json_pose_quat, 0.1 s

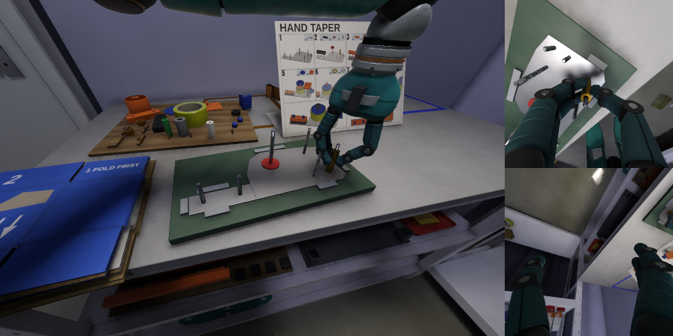R 344 -250 275, 32 -12 -94, 35 94 0, 126, tips 0 -75 146, 12 74 147, -12 74 147. L 492 20 60, -2 3 -100, -26 -97 -2, 3, tips 0 10 146, 12 -10 147, -12 -9 147. Base. Head 28 40. Camera 183 40 253, 68 36 -64, 47 -88 0
{"right": {"position": [0.344, -0.250, 0.275], "rotation": [0.169, 0.175, 0.969, -0.033], "gripper": 0.126, "thumb": [0.000, -0.075, 0.146], "index": [0.012, 0.074, 0.147], "middle": [-0.012, 0.074, 0.147]}, "left": {"position": [0.492, 0.020, 0.060], "rotation": [0.012, -0.991, 0.131, 0.011], "gripper": 0.003, "thumb": [0.000, 0.010, 0.146], "index": [0.012, -0.010, 0.147], "middle": [-0.012, -0.009, 0.147]}, "base": [0.000, 0.000, 0.000], "head": [0.487, 0.697]}

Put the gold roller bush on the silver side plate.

{"left": {"gripper": 0.000, "thumb": [0.000, 0.010, 0.145], "index": [0.012, -0.008, 0.147], "middle": [-0.012, -0.008, 0.146]}, "head": [0.487, 0.696]}
